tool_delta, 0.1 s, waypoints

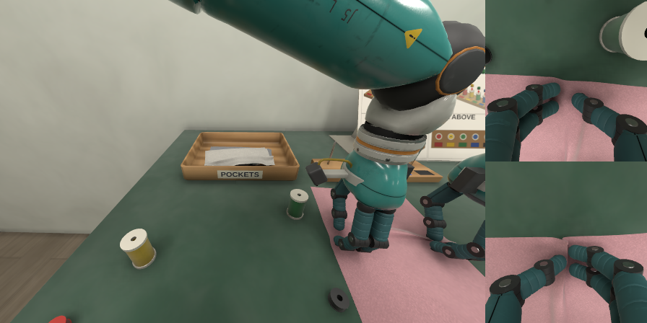R 321 245 155, -1 100 -1, -8 -1 -100, 2, tips 0 -8 143, 12 11 144, -12 10 145. L 170 243 169, 1 100 -2, 8 2 100, 13, tips 0 15 145, 12 -15 147, -12 -15 147. Base. Head 3 32. Camera 260, 0 53 85, 100 0 0

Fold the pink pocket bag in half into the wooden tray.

R501500500501500500506t500496502i500501501m500503502 L500501502499500500509t500508502i500497501m500500500 B500500500 E501500
